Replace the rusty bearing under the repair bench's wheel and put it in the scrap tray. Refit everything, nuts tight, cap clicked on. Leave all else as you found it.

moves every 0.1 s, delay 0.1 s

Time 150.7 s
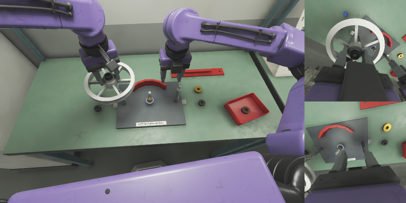C560 R524611344499600500598501522052e603561314 L468600333500600500589500545047e425509270 E491561

R573521522500463499500e541526467 L561512503
R568532521500464499500 L557515503
R561542518500466499500 L553516503
R548549514501470499500 L545519502
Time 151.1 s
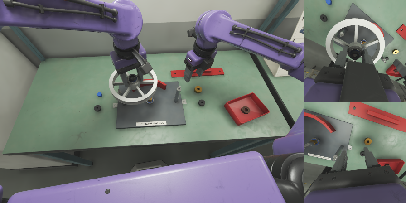C560 R546620351500600500581501559052e615569303 L487605334500600500589500545047e439512277 E491561

R534551510501475500500 L535521502
R521548506501480500500 L524523501
R512542503500485500500 L512525501
R505530501500490499500 L505521501
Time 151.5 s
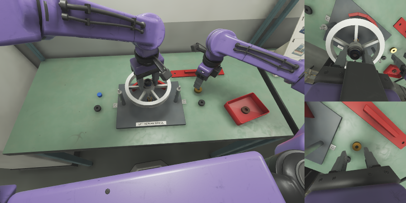C560 R556636354500600500563501577052e619575299 L497613335500600500589500545047e447516281 E491561

R502517500 L501513500
hold
hold
hold
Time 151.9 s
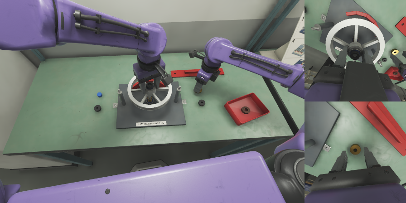C560 R556641354500600500560500580052e619576299 L498616335500600500589500545047e449517283 E491561

hold
L499501500
L499504500e498502504
Re500503499 L499507500e499504505
L500510500e500505505
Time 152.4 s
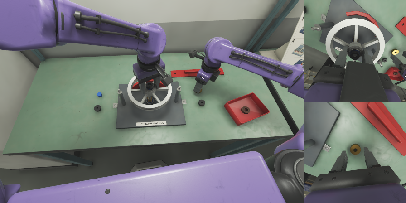C560 R556641354500600500560500580052e619576299 L498617335500600500589500545047e449518283 E491561

L500514500
L500518500
L500521499
L500522499
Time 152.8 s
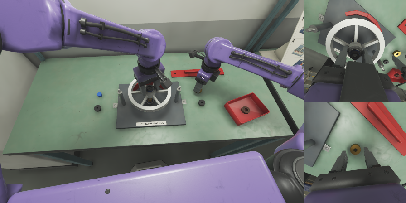C560 R556641354500600500560500580052e619577299 L498622335500600500589500545047e450520286 E491561

L500522499
L500521500
L499521500
L500521500
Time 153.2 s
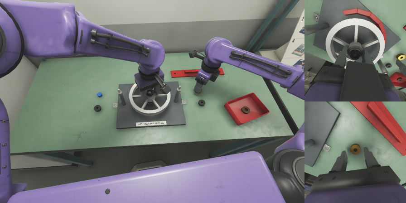C560 R556641354500600500560500580052e619577299 L498629335500600500589500545047e451523287 E491561

L500518499
L500512500
hold
L500502500
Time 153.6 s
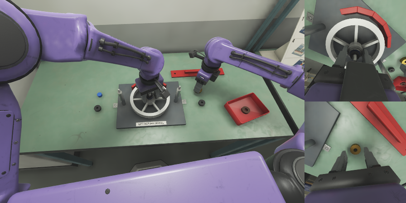C560 R556641354500600500560500580052e619577299 L498636335500600500589500545047e453526290 E491561

hold
hold
R500507500
R500513501
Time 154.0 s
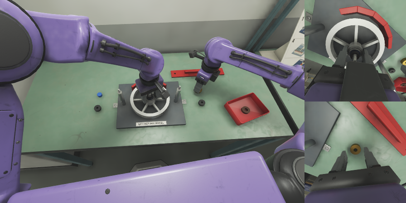C560 R556641354500600500560500580052e619577299 L498636335500600500589500545047e453526290 E491561

R500517501
R500516500
R500512500
R500508500
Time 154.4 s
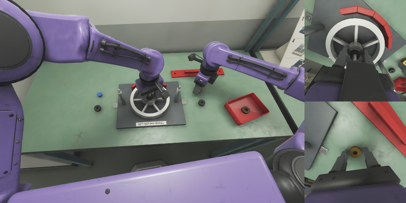C560 R557646354501600500560500580052e618578299 L498636335500600500589500545047e453526290 E491561

R500505500
R500502500500500500460 L500500499500500500519
R500501500500500500460
R500500500500500500465
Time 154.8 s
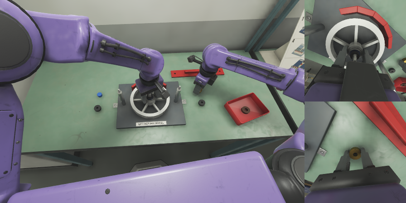C560 R557648355500600500560500580035e618579299 L498636335500600500589500545066e453526290 E491561

hold
R499498500 L499498500
R499486499500499501500 L499487500
R498470499500497501500 L499474500e491488493
R495451498501493500500 L498458500e486481487
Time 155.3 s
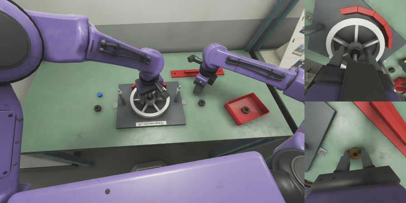C560 R556646354500600500559500580035e618577299 L497634335500600500589500545066e452524288 E491561

R488438496501488500500 L493448501e481478484
R475433492500482500500 L479447504e473477482
R461435487499477500500 L462454507500500500474e465479483
R445445483499474499500 L444468510e458485486
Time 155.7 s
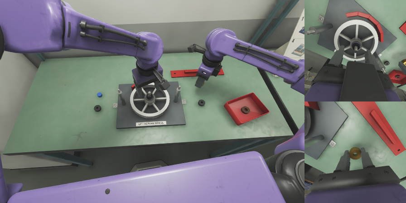C560 R551626353499600500547500588035e617572302 L494618336500600500589500545066e444517283 E491561

R434457479500472499500 L432482512e454491489
R426472477500471499500 L425497513e454498493
R423484476500471500500 L424508514e455503496
R423496475500472500500 L426518513e459509500
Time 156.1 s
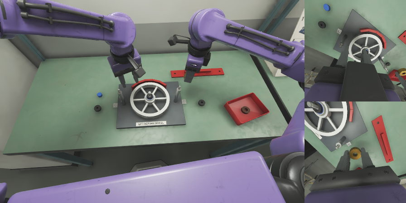C560 R531613346501600500517500598035e604567313 L472613340501600500589499545040e429515280 E491561

R425505476500475501500 L428526513e462514503
R433511478500479501500 L433535512e466518507
R443516481500484501500 L440542511e471522511
R458519486500489501500 L453546508e479523514
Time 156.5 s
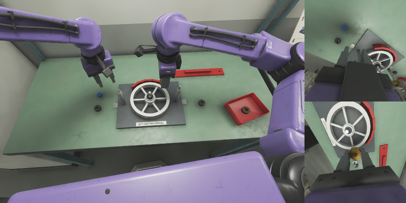C560 R507614338501600500489500599035e587569323 L449621344501600500589499545040e417521282 E491561

R473521491500493501500 L466546506e486524515
R487516496500496501500 L480542504
R495509498 L489535502
L496523500
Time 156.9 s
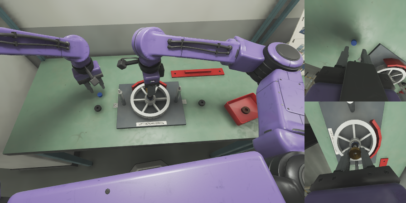C560 R498620335500600500481500598035e581572325 L438636345500600500589500545040e413528286 E491561

hold
hold
hold
hold
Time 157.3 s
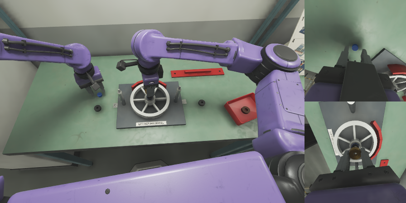C560 R498621335500600500481500598035e581572325 L437641345500600500589500545040e414529288 E491561

R500502500
R500504500
R500508500
R501510500
R501514500e500512499
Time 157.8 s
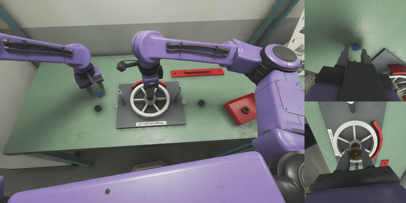C560 R497622335500600500481500598035e581574325 L437641345500600500589500545040e414529288 E491561

R500515500
R500514500
R500510500500504500500
R500506499500525500500
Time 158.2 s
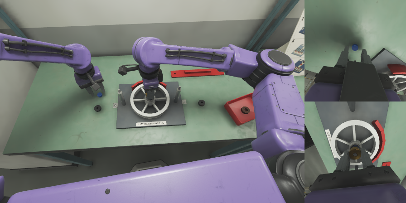C560 R498627335500600500481500598035e581577324 L437641345500600500589500545040e414529288 E491561

R500503499500549500500e500488501
R500502500500567500500
R500502500500575500500e500481501
R500502500500578500500
